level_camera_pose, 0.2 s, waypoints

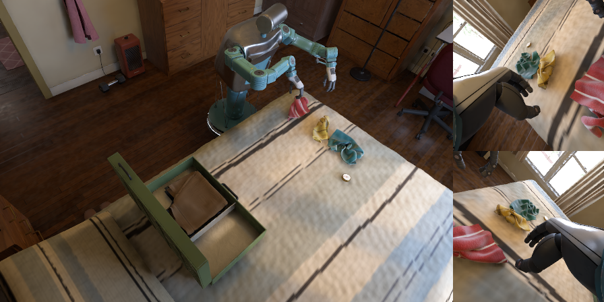R 533 1207 1428, 0 100 0, 71 0 -71, 43, tips 15 18 124, 21 76 125, 4 76 125. L 767 1212 1526, -1 100 2, -30 -2 96, 34, tips 15 -24 124, 21 -74 125, 4 -74 125. Base. Camera 1409, 6 79 61, 100 -7 0
R633802607500600500571500429043t500500500i500500500m500500500 L692803632499600502470498596034t500500500i500500500m500500500 B500500500

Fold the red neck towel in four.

R634810604500600500570500428043 L686811628499600503470497595040t500505500i500499500
